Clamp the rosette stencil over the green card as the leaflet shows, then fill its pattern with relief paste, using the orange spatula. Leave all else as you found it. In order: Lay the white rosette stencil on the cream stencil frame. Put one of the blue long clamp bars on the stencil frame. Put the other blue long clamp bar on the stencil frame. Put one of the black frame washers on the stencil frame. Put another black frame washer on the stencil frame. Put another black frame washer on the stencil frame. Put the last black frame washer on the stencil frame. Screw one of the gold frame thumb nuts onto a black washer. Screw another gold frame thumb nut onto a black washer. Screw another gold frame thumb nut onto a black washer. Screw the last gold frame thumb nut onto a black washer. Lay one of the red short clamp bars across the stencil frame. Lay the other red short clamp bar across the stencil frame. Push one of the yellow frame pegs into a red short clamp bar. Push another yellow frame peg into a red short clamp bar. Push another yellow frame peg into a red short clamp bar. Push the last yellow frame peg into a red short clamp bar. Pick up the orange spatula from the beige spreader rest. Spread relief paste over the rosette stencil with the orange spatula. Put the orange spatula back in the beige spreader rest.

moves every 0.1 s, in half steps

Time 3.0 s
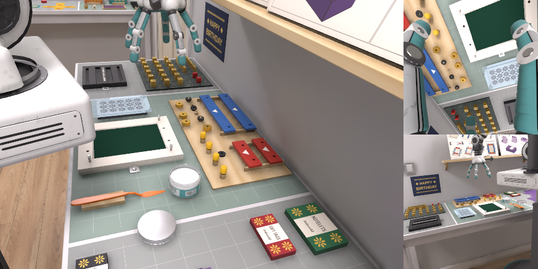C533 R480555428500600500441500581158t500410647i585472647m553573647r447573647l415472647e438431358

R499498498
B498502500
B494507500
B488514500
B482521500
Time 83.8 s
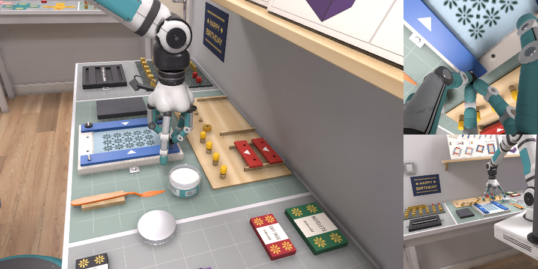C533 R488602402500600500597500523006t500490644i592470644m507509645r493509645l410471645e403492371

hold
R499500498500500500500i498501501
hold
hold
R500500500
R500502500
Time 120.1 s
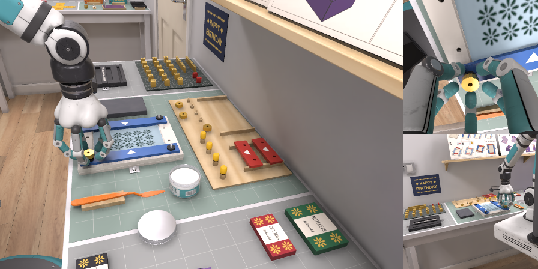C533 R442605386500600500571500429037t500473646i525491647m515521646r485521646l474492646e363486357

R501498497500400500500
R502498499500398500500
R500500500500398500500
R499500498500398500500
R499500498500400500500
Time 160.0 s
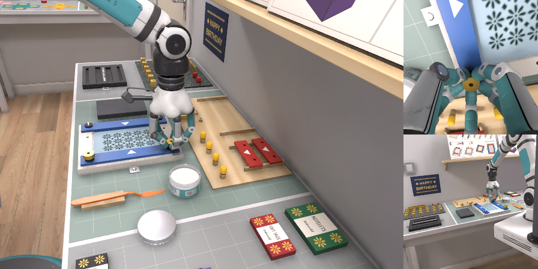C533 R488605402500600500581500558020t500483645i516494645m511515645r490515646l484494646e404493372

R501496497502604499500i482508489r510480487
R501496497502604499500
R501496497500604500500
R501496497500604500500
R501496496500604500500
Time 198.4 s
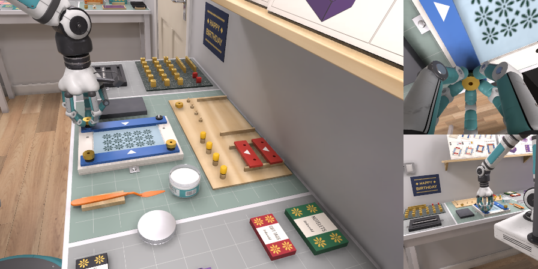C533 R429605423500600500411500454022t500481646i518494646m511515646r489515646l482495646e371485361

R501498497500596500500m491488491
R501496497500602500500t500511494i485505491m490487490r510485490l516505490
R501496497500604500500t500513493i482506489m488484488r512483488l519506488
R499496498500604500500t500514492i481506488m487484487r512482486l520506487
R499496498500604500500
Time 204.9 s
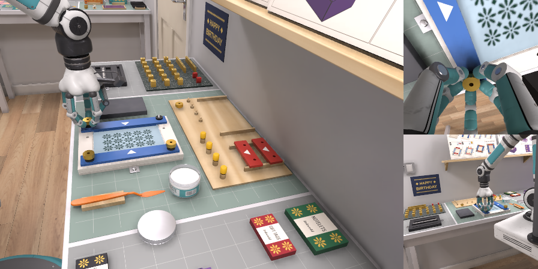C533 R429605423501600500416501446024t500481647i518494647m512516647r488516647l482494647e372485361

R501498497501580502500t500509495i487505492m492490493r508489492l512504493
R501498497501600502500t500510495i485506491m491489492r509487491l514505492
R499498498500604500500t500512494i482507489m489486490r511484489l517505490
R499496498500604500500t500514492i479507487m487484488r513482487l520506487
R499496498500604500500i479508486
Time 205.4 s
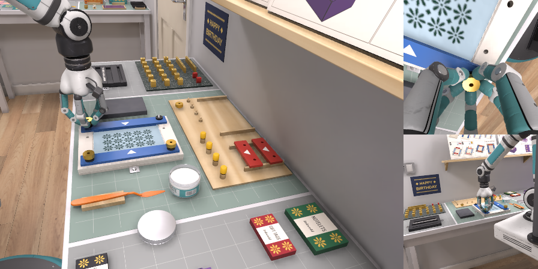C533 R429605423500600500405500531020t500482646i517494646m512514645r489515646l483495645e372485361

R499496498500604500500m486485488
R499496498500604500500l520505488
R499496498500604500500
R500496500500604500500
R500496500500604500500
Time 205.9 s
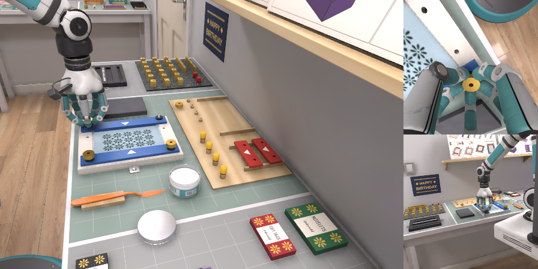C533 R429605423500600500474500596020t500482645i517494646m512514645r489514646l484494645e372485361

R500496500502604499500
R500496500502604499500
R500496500500604500500
R502496499501604502500
R502496499502604499500
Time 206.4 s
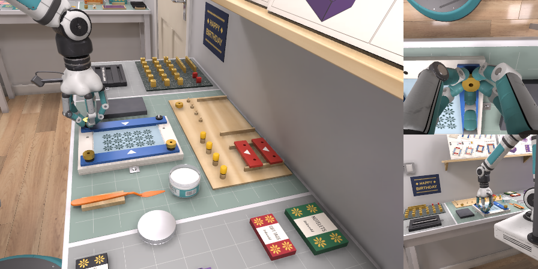C533 R429605423500600500566500575020t500482645i517494646m511514645r489514646l484494645e372485361

R502496499502604499500
R502496499502604499500
R502496499500604500500t500515491i479506486r514484487l520506487
R502496499500604500500
R502496499500604500500
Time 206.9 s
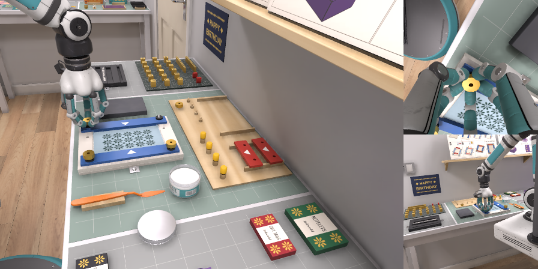C533 R429606423500600500599500486020t500482645i517494645m511514645r489514646l484494645e372485361

R502496499502604499500
R502496499502604499500
R501494497500604500500
R501494497500604500500
R501496497500604500500
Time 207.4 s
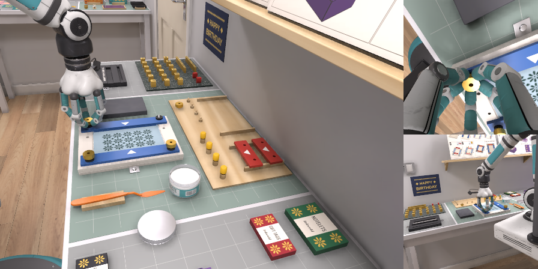C533 R429606423500600500543500410020t500483645i516494645m512514645r489515646l483495645e372485361

R501494497500604500500t500514492i481507488m487486489r513484488l519505488
R501494497500604500500t500507496i490503495m493493495r506492495l510502495
R501496497500604500500t500499500i499500500m500499500r500499500l501500500
R501496497499556498500i501500500m500501500r500501500l499500500
R501496497499472498500
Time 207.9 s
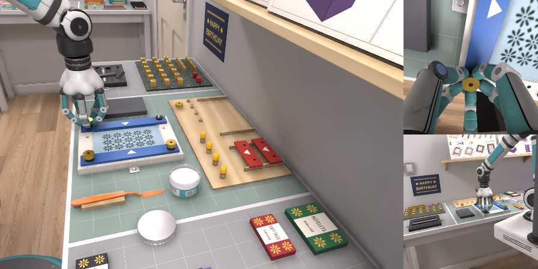C533 R429605423500600500460500408024t500481646i518493646m513515646r488516647l481494646e372485361

R499498498500416500500t500500499i501500499m500501499r500500499l500500499
R499498498500398500500t500499499i501499499m501501499r500500499l500500499
R499498498500396500500t500494500i505498500m504504500r497504499l495499499
R501498497500396500500t500494501i506498501m504505501r497506500l493498500
R501500497501396502500t500495501i505499501r497505500l494498501
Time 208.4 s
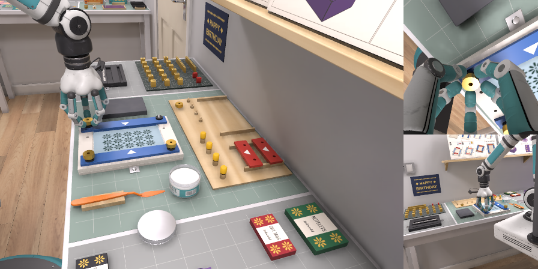C533 R429605423501600500548500412032t500476646i522492646m515519646r486519646l478493645e372485361

R501500497501396502500m501502501l497499501
R499498498500396500500
R499498498500396500500i501500500
R499498498500396500500
R501500497500396500500
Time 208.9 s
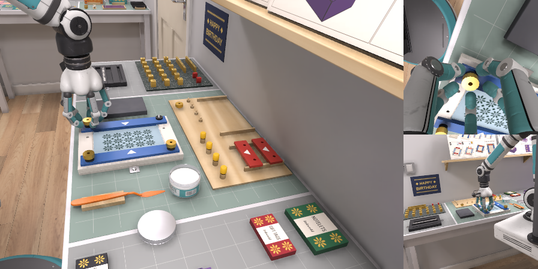C533 R429605423500600500600500492038t500474646i525492646m516521646r484522646l475492646e372485361

R501500497500396500500
R499498498500398500500
R499498498500398500500
R499498498500396500500
R501500497500396500500
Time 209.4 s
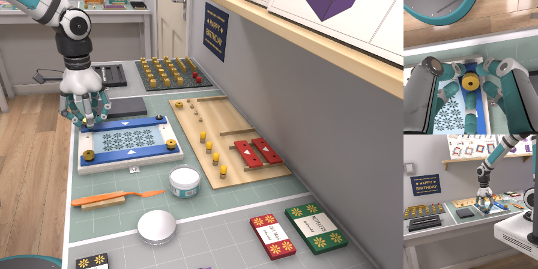C533 R429605423500600500562500579038t500474646i525492646m516521646r484522646l475492646e372485361

R501500497500396500500
R499498498500396500500
R499498498500396500500
R499498498500396500500
R501500497500396500500
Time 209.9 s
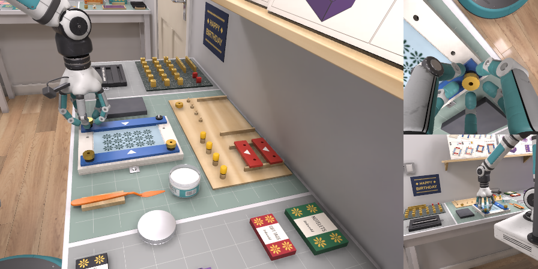C533 R429605423500600500468500595038t500474646i525492646m516521646r484522646l475492646e372485361

R502498499500396500500
R500498500500398500500
R499498498500398500500
R499500498500396500500
R501500497500396500500
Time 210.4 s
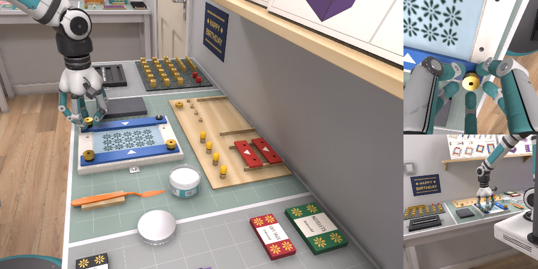C533 R429605423500600500403500526038t500474646i525492646m516521646r484522646l475492646e372485361

R501498497500396500500t500501500i498501500m498499500r501499500l502500500
R499498498502396499500t500504500i496502500m497496500r503496500l504501500
R499498498502406499500r505494500
R501498497500444500500t500504500i496501500m497496500r502497500l504501500
Rt500504500i496501500m497496500r502497500l504501500
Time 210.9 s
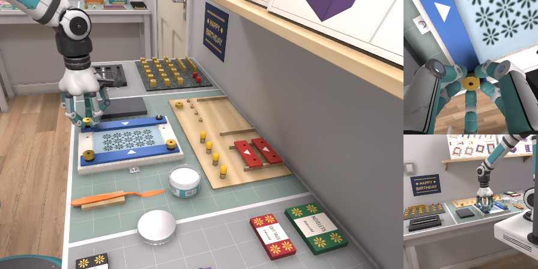C533 R429605423500600500416500446028t500478646i521493646m513518647r487518646l478493646e372485361

R499500498t500504500i496501500r502497500l504501500
Rt500501499i497501498m498497498r502497499l503501498
Rt500506497i490503495m493491494r506492495l509503495
R499500498500510500500t500510494i485505491m490487490r509487491l515505491
R502498499500548500500r508489492l514505492
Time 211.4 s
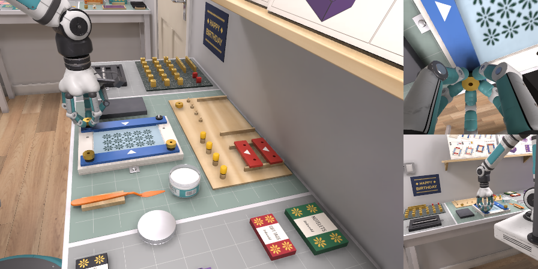C533 R429605423500600500415500448021t500482645i517494645m511515646r489515645l482494645e372485361

R502498499500586500500i487505492m491488492
R502496499500602500500t500509495i486505492m490487491r508488492l514504492
R499496498502604499500t500511494i483507490m488485489r510485490l517505490
R500496500502604499500t500513493i481508488m487483487r511483488l520505488
R502496499500604500500
